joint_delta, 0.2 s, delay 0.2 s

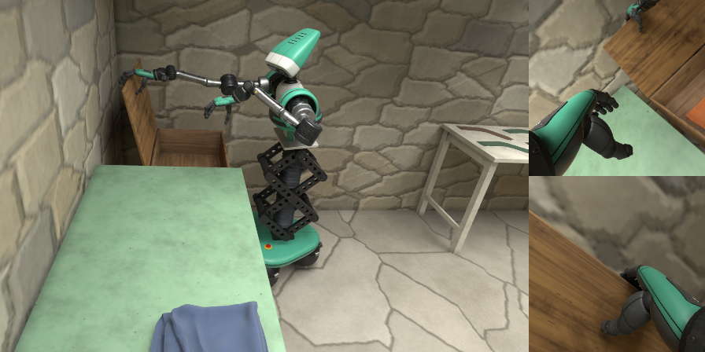R joints 89 2 -35 30 10 -32 27, 861 -131 1123, 64 1 -77, 77 1 64, 75, tips 15 2 124, 21 92 125, 4 92 125, -12 92 122, -28 94 108. L joints 77 87 -45 136 78 -68 38, 441 236 1105, 21 -5 -98, -94 25 -22, 74, tips 15 -2 124, 21 -91 125, 4 -91 125, -13 -93 121, -27 -90 109. Torso joints 240. Base. Camera 613 1967 1750, -21 -86 -47, -98 18 11

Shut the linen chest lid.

R495497499489494513505500t500500500i500500500m500500500r500499500l500500500 L500497500498499499500499t500500500i500500500m500500500r500500500l499497499 B500500500
